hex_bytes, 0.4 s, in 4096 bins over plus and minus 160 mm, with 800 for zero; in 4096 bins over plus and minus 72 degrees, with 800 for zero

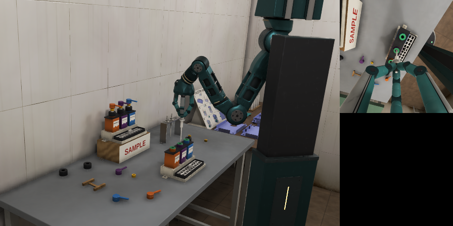R 82 430 1499, -1 100 0, 80 1 -60, 2, tips 0 -9 152, 9 5 152, -8 5 153. Base. Camera 702, 2 28 96, 100 -6 0

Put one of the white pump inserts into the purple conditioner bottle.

7E17ED85C7F5808800FFF80080080080080080080C8017F6800800800
